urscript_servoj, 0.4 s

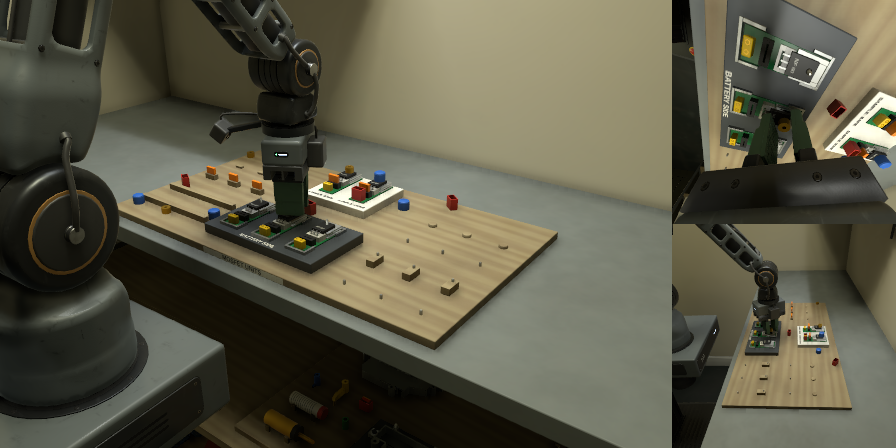R joints 0 13 124 0 42 -118, 423 2 60, 0 0 -100, 88 47 0, 20. Torso joints 462. Base. Camera -215 -549 426, 72 54 -43, 59 -81 -2
servoj([-0.0057, 0.2350, 2.1633, 0.0010, 0.7399, -2.0561])
rq_move(202)
set_torso([0.462])
set_base([0.000, 0.000, 0.0000])

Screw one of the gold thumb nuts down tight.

servoj([-0.0060, 0.2373, 2.1608, 0.0012, 0.7418, -2.8536])
set_base([0.000, 0.000, 0.0001])
